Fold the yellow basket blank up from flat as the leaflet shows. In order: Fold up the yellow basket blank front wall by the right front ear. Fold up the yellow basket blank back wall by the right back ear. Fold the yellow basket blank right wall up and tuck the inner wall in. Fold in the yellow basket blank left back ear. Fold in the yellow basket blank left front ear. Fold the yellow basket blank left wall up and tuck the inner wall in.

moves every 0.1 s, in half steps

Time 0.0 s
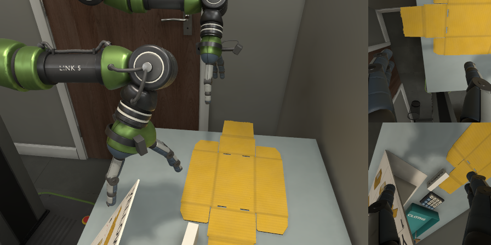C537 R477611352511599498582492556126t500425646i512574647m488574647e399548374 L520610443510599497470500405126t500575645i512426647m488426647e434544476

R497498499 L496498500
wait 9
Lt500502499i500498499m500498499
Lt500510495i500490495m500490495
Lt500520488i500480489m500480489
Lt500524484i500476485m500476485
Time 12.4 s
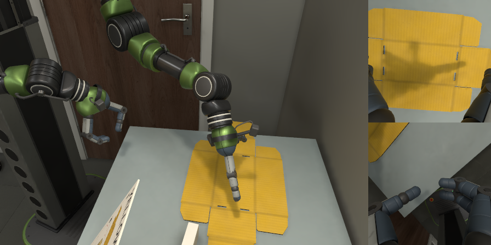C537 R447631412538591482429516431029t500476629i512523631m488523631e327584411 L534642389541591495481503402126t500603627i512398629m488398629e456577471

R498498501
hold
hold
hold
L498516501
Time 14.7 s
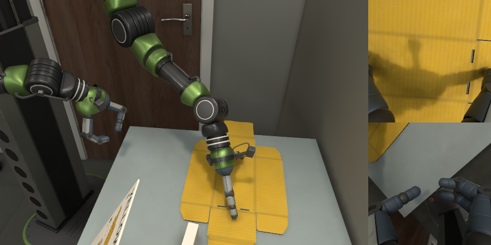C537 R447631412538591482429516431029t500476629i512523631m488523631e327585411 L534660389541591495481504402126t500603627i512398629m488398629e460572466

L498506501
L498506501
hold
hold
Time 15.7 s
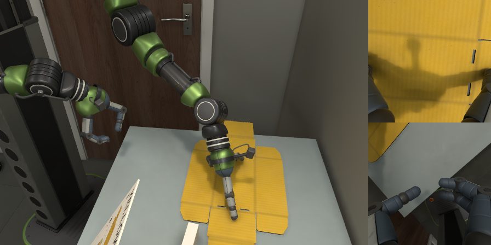C537 R447631412538591482429516431029t500476629i512523631m488523631e327585411 L534661389541591495481503402126t500603626i512398629m488398628e461571465

hold
hold
L498506504t500499501
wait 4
L499506513
L504504528
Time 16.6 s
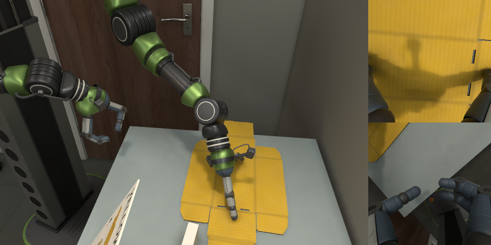C537 R447631412538591482429516431029t500476629i512523631m488523631e327585411 L534661389541591495481503402126t500604626i512398629m488398628e461571465

L510504551
L514504572t500498502
L515506588t500497502
L516506600500502500500
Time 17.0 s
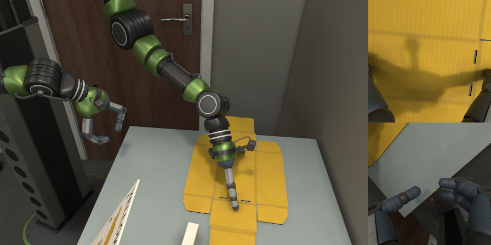C537 R447631411538591482429516431029t500476629i512523631m488523631e327585411 L537661398541591495481503402126t500604626i512398629m488398629e458577473

L511506600500504500500t500497503m500499500
L505508598500506500500
L490508583503510501500t500499501
L473506568503512501500m500502501
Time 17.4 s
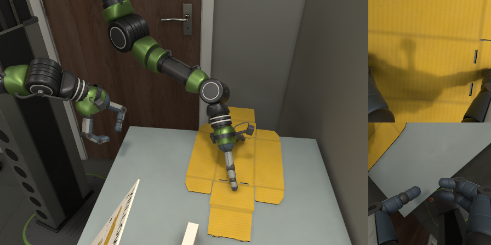C537 R447631412538591482429516431029t500476629i512523631m488523631e327585411 L538661412541591493479502402126t500604626i512398629m488396627e453584484

L453506552503516501500m500502501
L434506539502520499500t500497502m500503501
L422506527502524499500
L415508520500526500500t500497502m500502501
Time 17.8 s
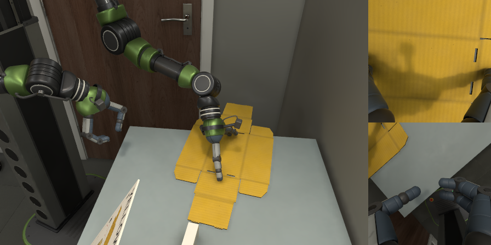C537 R447631412538591482429516431029t500476629i512523631m488523631e327585411 L530660420540591489468503405126t500602628i512398629m488399629e444589491

L415510513501528502500t500499501
L417508509503528501500
L420508502503530501500t500500499m500500499
L424508497501530502500m500499499
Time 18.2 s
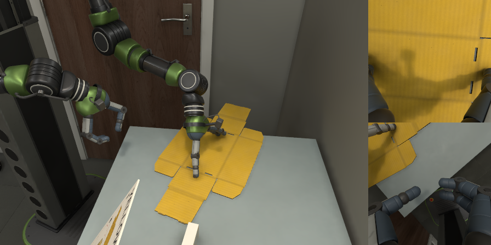C537 R447631412538591482429516431029t500476629i512523631m488523631e327585411 L518660421538591484455503411126t500602627i512398629m488399630e436592497

L426508494501530502500t500501500
L430508491503528501500t500503498m500498498
L432506485502528499500t500503498m500498498
L439504480502526499500t500501499
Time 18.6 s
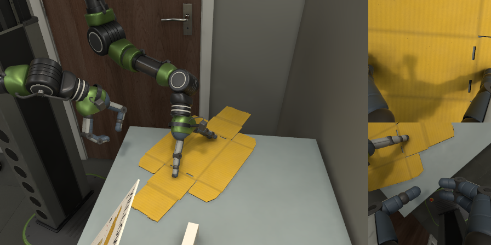C537 R447631412538591482429516431029t500476629i512523631m488523631e327585411 L505660419534591477440503420126t500603627i512398629m488399629e431593500

L447504478500524500500m500498498
L454504478501520502500
L462504482501518502500m500497498
L468504485500514500500t500499500
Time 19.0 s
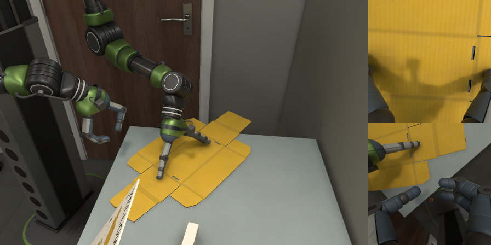C537 R447631412538591482429516431029t500476629i512523631m488523631e327585411 L497661415531591473430503428126t500604626i512398629m488398628e429594500

L479504490500510500500m500498498
hold
Lm500501501
L494506502m500501501
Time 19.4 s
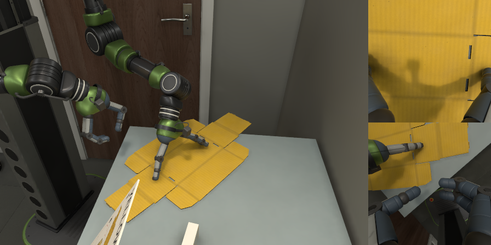C537 R447631412538591482429516431029t500476629i512523631m488523631e327585411 L495660414530591471427502431126t500600629i512398629m488396627e429594499

Lt500503497
hold
R498500501 L495504503t500496502i500505503m500507504
R503506501501500502500 L495492503t500487509i500513509m500515510
R506514501 L496480505i500513509
R509524499504498502500 L505476511504500499500t500488509i500512508m500513509
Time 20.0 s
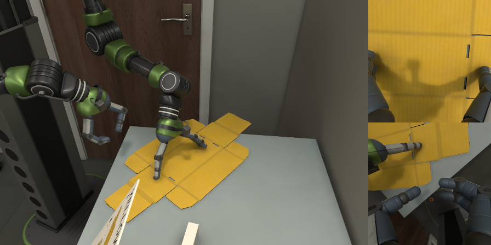C537 R448632412537591482429516431029t500476629i512523631m488523631e328585411 L495659414529591472427502431126t500593634i512408636m488406634e429594500

R512532499505498504500 L517476518506500501500t500489508i500508505m500511507
R515538497506496506500 L524482525507498503500t500487508i500513507m500511507
R518542498507496507500 L530486531508498504500t500486506i500514507m500514508
R518544498509496506500 L531492532508496504500t500486504i500512506m500512506
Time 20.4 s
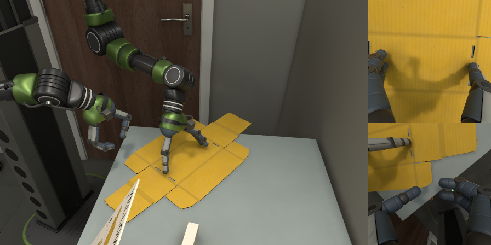C537 R450638411535593486430516431029t500476629i512523631m488523631e332587413 L498656417528593475428504431126t500578644i512421643m488419643e430593499

R518544498509498506500 L534492533509496506500t500490502i500510503m500512504
R516544499509498506500 L534492533509496506500t500493501i500508502m500510502
R516544499507496507500 L534492533509498506500i500506500
R515546497506496506500 L532494534509498506500t500494501i500504501m500504501
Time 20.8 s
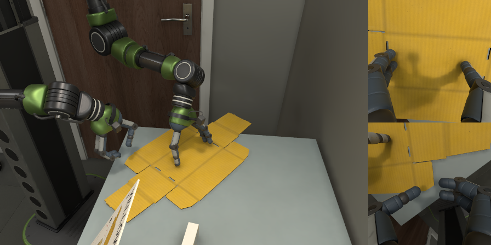C537 R453646411531595491430517430029t500476629i512523631m488523631e338589415 L504655423525595480429504430117t500567646i512432647m488433647e434593498

R517544496506496506500 L532494534508498504500t500479503i500515503m500514503
R515540497506498506500 L531494532508496504500t500495501i500504501m500504501
R515534497506498506500 L530496531508496504500t500506499i500498499m500499499
R510528501505498504500 L525500524506498506500m500494498
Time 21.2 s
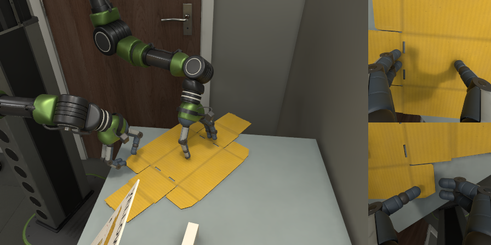C537 R456653410528596496431517430029t500476629i512523631m488523631e344591415 L510654429523596485430505429103t500559647i512439648m488439648e437592497

R507522500504498502500 L517508518505498504500t500508498
R503514501
L501504504
R500500500
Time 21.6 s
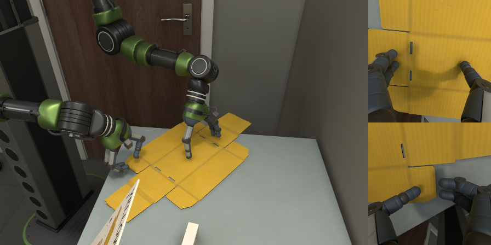C537 R457656410527596498431517429029t500476629i512523631m488523631e346592415 L512655431521597487430506428115t500567646i512435647m488435647e440591496

L498500501
hold
hold
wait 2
L499498498
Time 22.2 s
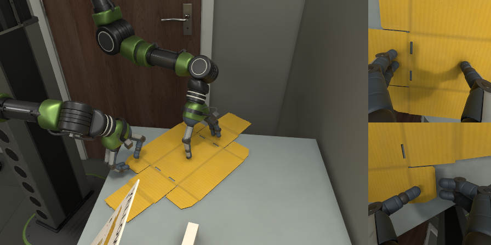C537 R457656410527596497431517429029t500476629i512523631m488523631e346592415 L512655431521597487430506428115t500567645i512435647m488435647e440591496

hold
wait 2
L498500501
L498506501
L498510501
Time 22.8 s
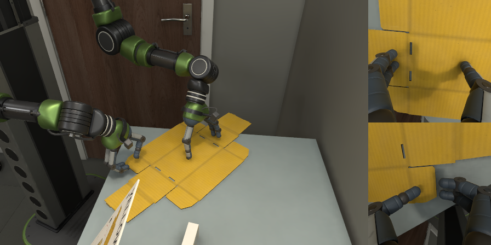C537 R457656410527596497431517429029t500476629i512523631m488523631e346592415 L512656430521597487430506428115t500567645i512435647m488435647e440591496

L498516501
L498522501
L498526501
L498528501t500499501
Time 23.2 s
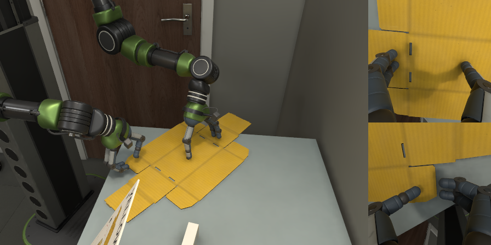C537 R457656411527596497431517429029t500476629i512523631m488523631e346592415 L512656431520597485430503429116t500568645i512435647m488434647e441591496

L496532501
Lt500498501
hold
L498534501
hold
Lm500502501
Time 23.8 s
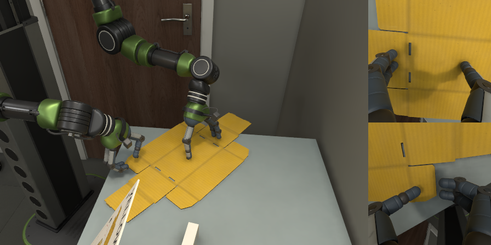C537 R457656411527596497431517429029t500476629i512523631m488523631e346592415 L512656430520597484430503429115t500567645i512435647m488433646e441591496

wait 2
R503504498501500502500
R503508498 L498536501
R503510498 Lt500498501m500503501
R502512499
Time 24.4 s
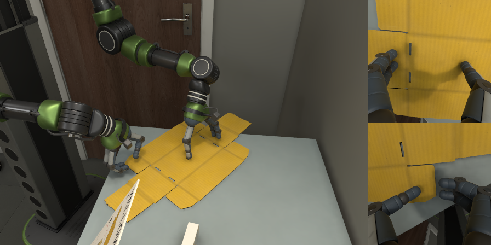C537 R457657411527596498431517429029t500476629i512523631m488523631e347592415 L512656430519597484430503429116t500567645i512435647m488434646e441591496

R502512499 Lt500498502
R501514497
R502514496 Lm500503502
R502514496 Lm500503502
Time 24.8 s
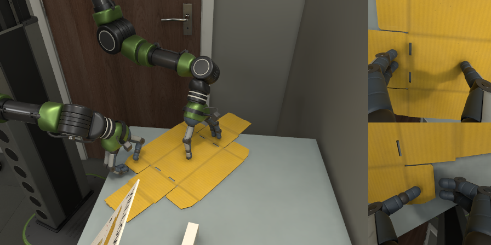C537 R456659411527596498431517429029t500476629i512523631m488523631e347592415 L512656430519597484430502429116t500567646i512435647m488434646e441591496

R503512498
R503502498
Lm500504502
hold
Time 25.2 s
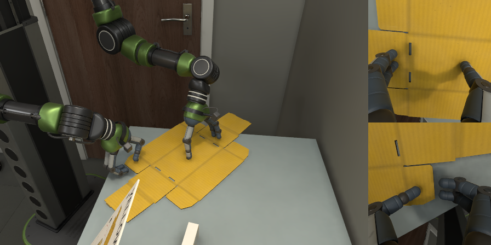C537 R456659410527596498431517429029t500476629i512523631m488522630e347592415 L512656430519597484430503429115t500567646i512435647m488434647e441591496

hold
Rm500501501 Lm500504501
Lt500497501
hold
R506502501m500501501 Lt500497500
R509502503
R512502507m500501502
R513504508 Lm500505502
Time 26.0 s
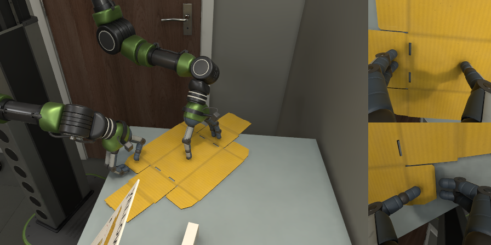C537 R457659411527596498431517429029t500476629i512523631m488523631e347592414 L512656430520597485430503429115t500567645i512435647m488433646e441591496

R514504510m500501501 Lt500497502
R514504510
R513506508 Lm500506502
R503502498
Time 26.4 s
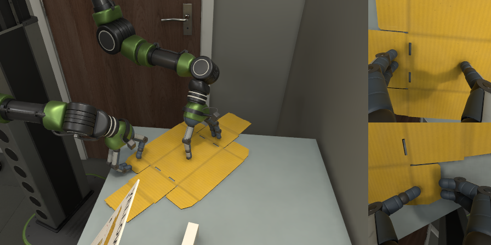C537 R459659413527596497431517429031t500476629i512523631m488526631e349592414 L512656430520597484430503429115t500567645i512435647m488434646e441591496

R501504494m500498500
Rm500497500
Rm500498500 Lt500497502m500506502
hold
Rm500498500 Lm500507502
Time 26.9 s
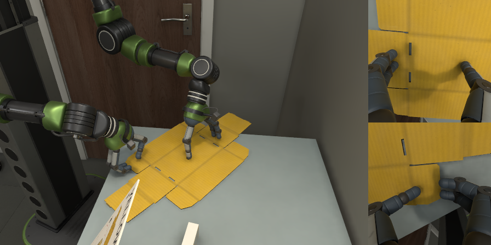C537 R458659412527596498431517429030t500476629i512523631m488524631e348592414 L512656430519597484430503429116t500567646i512435647m488434646e441591496

hold
R506498501
R509490503502500499500m500498500
R511480505504500495500
R511474505507500493500m500496499 Lt500496501
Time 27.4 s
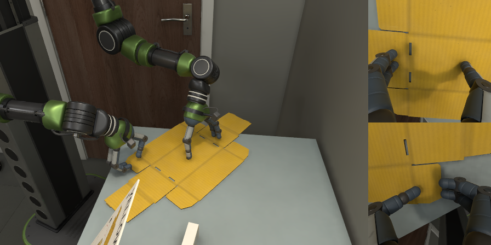C537 R459658413527596498432518429031t500476629i512523631m488526632e348592414 L512656430519597484430503429116t500567646i512435647m488434646e441591496

R513472506513500487500
R514470507518500483500m500493498
R518470512523500480500m500491497
R523468516525500476500m500488496 Lm500508502
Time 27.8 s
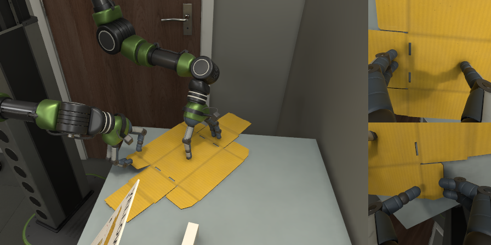C537 R460653414535593506434530431033t500476629i512523631m488530633e346592415 L512656430519597484430503429115t500566645i512435647m488433646e441591496

R528470520527502475500m500486495
R533474524527502475500m500483495
R538488532519502482500m500484497 L497538502m500509503
R543500539 Lt500497502m500510503
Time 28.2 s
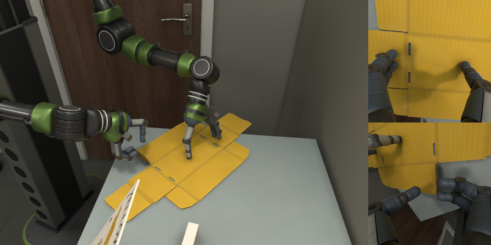C537 R464647418547586519439547437026t500476629i512523631m488516626e346591416 L512656430519597484429503429115t500566645i512435647m488433646e442591496

R545512542497500502500m500498502
R546522544486500514500m500502503
R544532541478500522500m500505504
R540538536475500524500m500507504 Lm500509502
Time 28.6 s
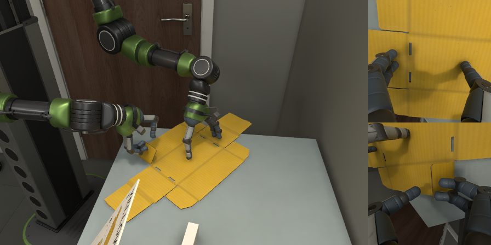C537 R471650426542590514436540434025t500476629i512523631m488515628e352593412 L512656430520597484430503429116t500567646i512435647m488434647e441591496

R532538527478500522500m500507503
R525536520482500517500m500507503
R510518508484502513500m500506502 Lt500495502
R494498499484502508500m500505501
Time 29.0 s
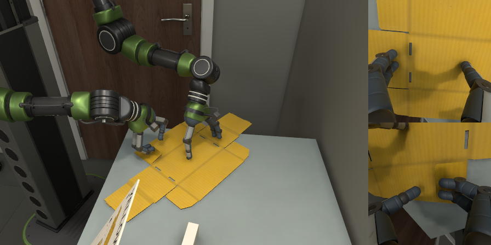C537 R475656430532595503433525430029t500476629i512523631m488522631e360594410 L512656430520597484430503429116t500568646i512435647m488434646e441591496

R475482488480502506500
R460480479477502505500
R451492470476502504500 Lt500494502
R451508465478502503500
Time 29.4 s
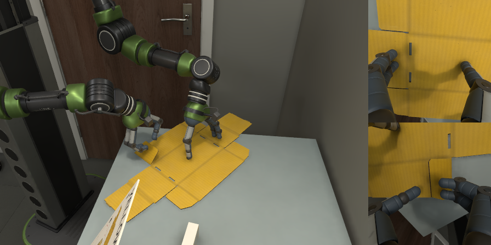C537 R469653427529595490431514429030t500476629i512523631m488525631e356594409 L512656430520597484430503429116t500567646i512435647m488434646e441591496

R457520464481502503500
R465526468484502501500m500499499 Lm500510503
R477520477m500498499 Lt500494501
R490514488496500501500
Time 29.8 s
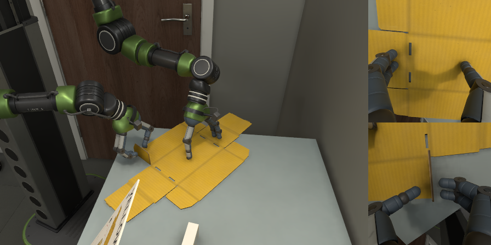C537 R462656421528594480430506429030t500476629i512523631m488524631e350593408 L512656430519597484430503429115t500567646i512435647m488434646e441591496

R498506494
Lm500511503
hold
hold
Lt500494503m500512503
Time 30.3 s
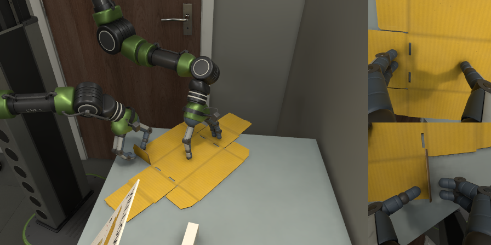C537 R461657421528594480430506428029t500476629i512523631m488523631e349593408 L512656430520597484430503429115t500567645i512435647m488433646e441591496

hold
R505502497
R508504494 Lm500512503
hold
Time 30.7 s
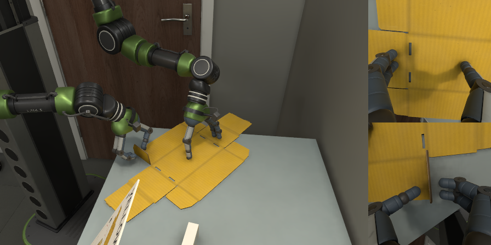C537 R462657420528594480430506429029t500476629i512523631m488523631e350593408 L512656430520597484430503429115t500567645i512435647m488434646e441591496

hold
Lm500512503
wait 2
R500500500t500505500i500495500m500495500 Lm500513503
R498500501
R498500501498500501500t500505500i500495500m500495500
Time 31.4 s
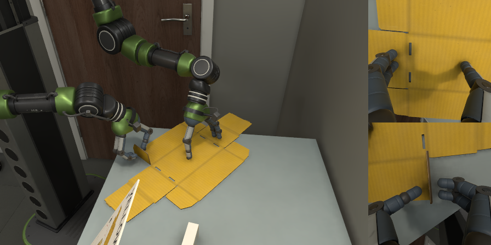C537 R462657420528594480430506428025t500479629i512521631m488521631e350593408 L512656430520597484430503429115t500567645i512435647m488434647e441591496

R500500500t500505500i500495500m500495500
Rt500505500i500495500m500495500
Rt500505500i500495500m500495500 Lt500493502
Rt500505500i500495500m500495500
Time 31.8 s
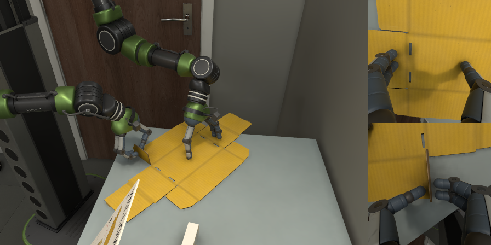C537 R461656421528594479430505428012t500485629i512514631m488515631e350593408 L512656430520597484430503429115t500567645i512435647m488434647e441591496

Rt500505500i500495500m500495500
Rt500505500i500495500m500495500
Rt500505500i500495500m500495500 Lm500514503
Rt500505500i500495500m500495500
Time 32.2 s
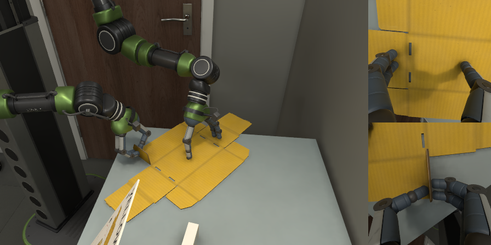C537 R461656421528594479430505428001t500491630i512509631m488509631e349593408 L512656430520597484430503429115t500567645i512435647m488434646e441591496

Rt500499500i500500499m500495500
Rt500507494i500494496m500495496
R504500495t500515488i500488492m500490492
R509490492505498504500t500520483i500484490m500486489
